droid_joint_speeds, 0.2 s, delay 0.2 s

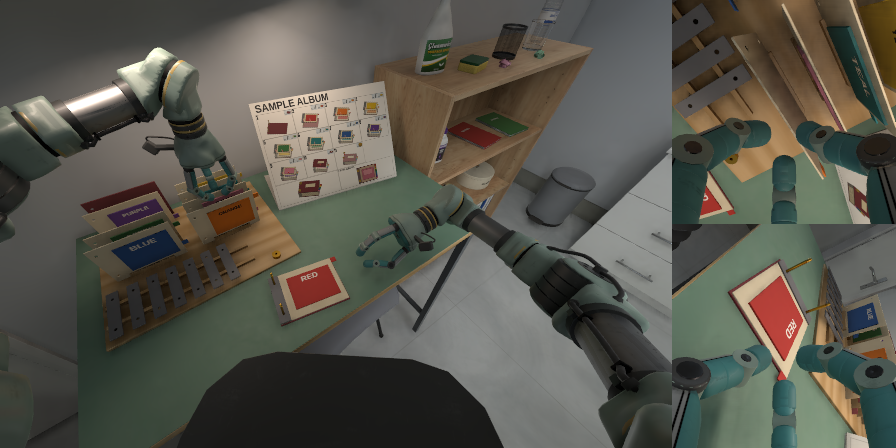R joints 57 28 -65 65 -79 100 113, 483 -42 57, -42 84 -33, 67 54 51, 22, tips 0 -19 147, 16 9 147, -16 10 147. L joints 95 45 -88 84 -129 116 38, 569 309 167, 5 4 -100, 79 61 7, 22, tips 0 19 147, 17 -10 147, -16 -9 147. Torso joints 405. Base. Camera 107 5 560, 68 4 -73, 5 -100 0

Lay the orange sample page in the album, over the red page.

[0.00, 0.00, 0.00, 0.00, 0.00, 0.00, 0.00, 0.84, 0.000, 0.000, 0.000, 0.000, 0.000, 0.000, 0.000, 0.000, 0.000, -0.08, 0.01, 0.01, 0.01, -0.01, -0.07, 0.04, 0.85, 0.000, 0.000, 0.000, 0.000, 0.000, 0.000, 0.000, 0.000, 0.000, 0.000, 0.000, 0.000, 0.00]
